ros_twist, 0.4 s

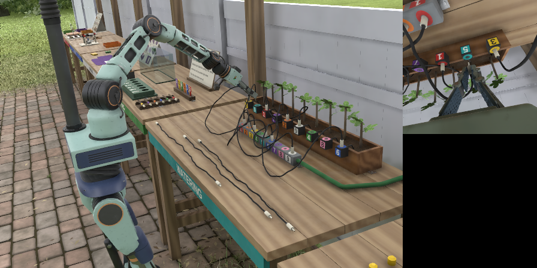R 767 265 1019, 72 0 -70, 0 100 0, 10. Base. Camera -160 -1485 1595, 32 87 -36, 92 -38 -9

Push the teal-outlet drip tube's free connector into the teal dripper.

twist: {linear: {x: 0.017, y: -0.001, z: -0.018}, angular: {x: -0.01, y: -0.02, z: 0.00}}
gripper: {position: 0.000}
cmd_vel: {linear: {x: 0.000, y: 0.000}, angular: {z: 0.000}}
